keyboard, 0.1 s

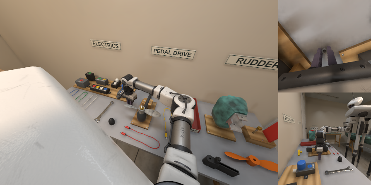R -72 581 545, 1 100 -1, -83 1 56, 16. Base. Camera 601, 0 64 77, 100 0 0

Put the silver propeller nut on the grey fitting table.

> f2 z12
